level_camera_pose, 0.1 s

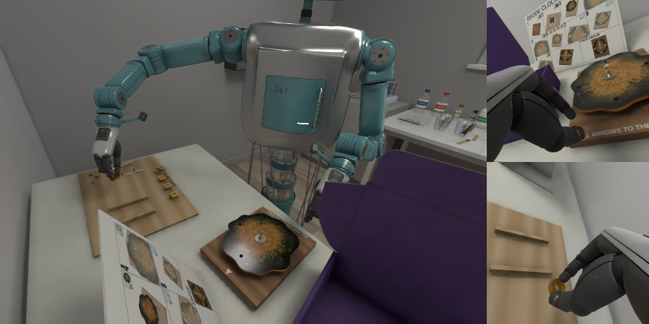R -363 387 567, 0 100 0, 0 0 -100, 9, tips 15 28 125, 16 59 126, 7 44 65. L 191 411 447, -34 93 -13, 35 25 90, 5, tips 15 -32 124, 16 -61 125, 6 -44 75. Base. Camera 1288, 2 50 87, 100 -5 0
R409597392500600500500500400009t500500500i500500500m500500500 L548603362466593487535525590005t500500500i500500500m500500500 B500500500

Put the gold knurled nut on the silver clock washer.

R424597386500600500516500401000t501509498i501492498
